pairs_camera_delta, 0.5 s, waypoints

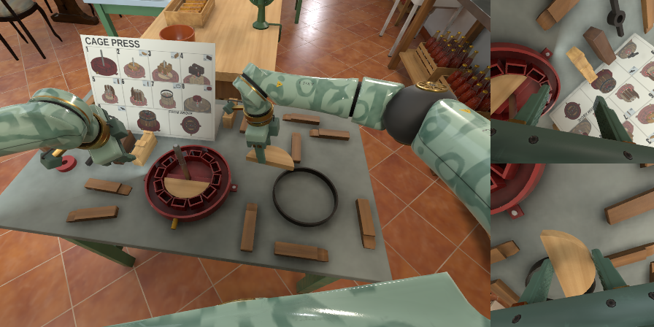R 54 -37 629, 16 60 78, 26 -79 55, 57. L -298 -47 545, -6 9 99, -44 -89 5, 65. Base. Camera 592, 0 -58 -82

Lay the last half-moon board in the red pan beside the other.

R: position x=+0 y=+0 z=+0 rotation rx=+0.0 ry=+0.0 rz=+0.0 grip=-10 | L: position x=+0 y=+0 z=+0 | base forward=+34 left=+16 turn_left=+5.3
